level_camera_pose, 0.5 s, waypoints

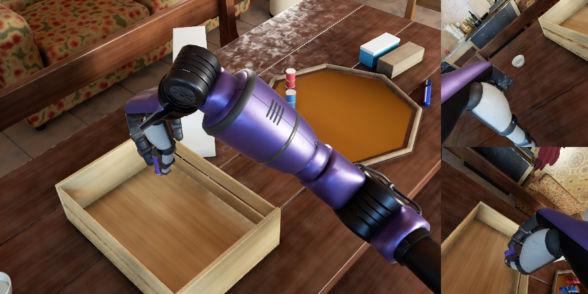R -185 825 873, 2 100 -1, -62 2 78, 19, tips 26 60 217, 37 106 219, 7 105 219, -21 100 213, -48 104 191. L -377 889 368, 0 100 0, 72 0 -69, 168, tips 26 19 216, 37 -182 218, 7 -183 219, -22 -184 213, -49 -181 180. Camera 1790, -3 67 74, 100 5 0
R454706468502600499438502578019t500500500i500500500m500500500r500500500l500500500 L406722342500600500572500431168t500500500i500500500m500500500r500500500l500500500

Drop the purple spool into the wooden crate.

R434726457500600500434500575004t501511497i500494498m500496498
